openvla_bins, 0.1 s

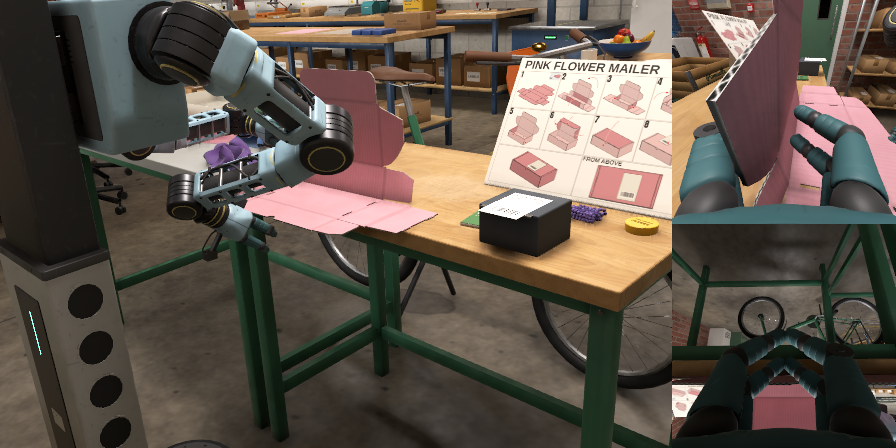R -147 33 1372, 61 38 70, -68 -21 70, 0, tips 18 -5 131, 19 8 130, -19 6 130, -19 -7 130. L -77 -208 1579, 82 29 -49, -57 35 -75, 26, tips 18 18 130, 19 -24 130, -19 -25 130, -19 15 129. Base. Camera 1282, -7 -93 -35

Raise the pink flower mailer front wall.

128 128 128 128 128 128 0 128 128 128 128 128 128 128 128 128 128 128 128 125 126 132 128 127 127 69 128 128 128 128 130 128 128 129 128 128 128 128 128 128 128
